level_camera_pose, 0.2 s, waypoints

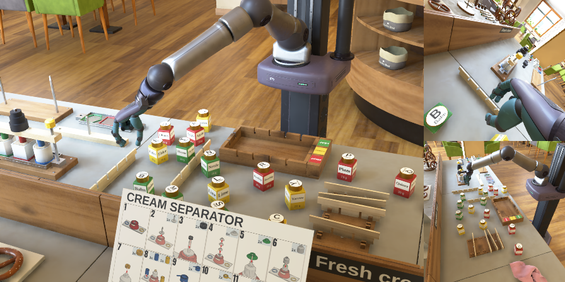R -285 745 1378, 1 100 0, -99 1 15, 33, tips 15 23 124, 24 71 125, 6 71 125, -10 41 66, -21 39 60. Base. Camera 881, -2 48 88, 100 5 0
R429686594501600500401501515033t500500500i500500500m500500500r500500500l500500500 B500500500

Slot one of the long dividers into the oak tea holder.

R418695595499600500405500531033m500499500l499500500
